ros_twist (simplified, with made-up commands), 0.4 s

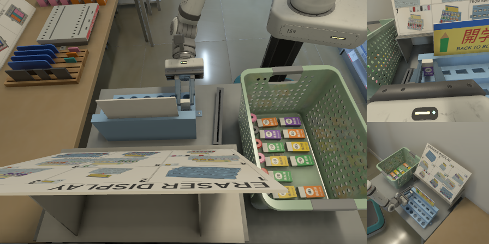R 604 -307 932, 89 30 -35, 32 -95 0, 26. Camera 931 -164 1427, -45 -22 -86, -32 94 -7

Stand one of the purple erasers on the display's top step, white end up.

twist: {linear: {x: 0.001, y: 0.000, z: -0.023}, angular: {x: 0.00, y: 0.00, z: 0.00}}
gripper: {position: 0.000}
